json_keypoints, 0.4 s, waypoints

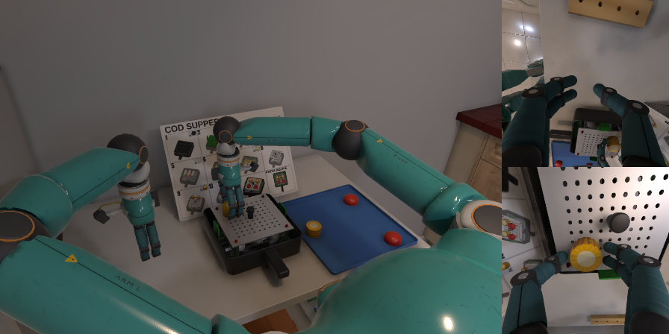R 593 -26 104, 0 0 -100, -99 17 0, 52, tips 0 -35 145, 12 34 147, -12 34 147. L 501 238 164, 0 -1 -100, 100 -8 0, 24, tips 0 20 145, 12 -20 147, -12 -20 146. Base. Camera -96 362 712, 71 -47 -52, -55 -83 0
{"right": {"points": [593.7, -26.2, 224.1, 628.9, -31.5, 104.0, 557.9, -19.6, 104.2], "thumb": [0.0, -35.1, 145.4], "index": [11.5, 34.0, 146.5], "middle": [-11.5, 34.0, 146.5]}, "left": {"points": [501.4, 238.2, 284.2, 522.7, 235.8, 164.1, 479.4, 239.3, 164.2], "thumb": [0.0, 20.5, 145.2], "index": [11.5, -20.3, 146.8], "middle": [-11.5, -20.0, 146.4]}, "base": [0.0, 0.0, 0.000]}

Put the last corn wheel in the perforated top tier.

{"right": {"points": [584.4, -43.2, 257.4, 619.7, -46.9, 137.1, 547.6, -35.4, 137.7], "thumb": [0.0, -35.6, 145.4], "index": [11.5, 35.3, 146.6], "middle": [-11.5, 34.7, 146.6]}, "left": {"points": [501.3, 237.8, 284.1, 522.5, 235.9, 164.0, 479.6, 239.3, 164.1], "thumb": [0.0, 20.7, 145.3], "index": [11.5, -20.0, 147.0], "middle": [-11.5, -19.4, 146.4]}, "base": [0.1, 0.0, 0.000]}
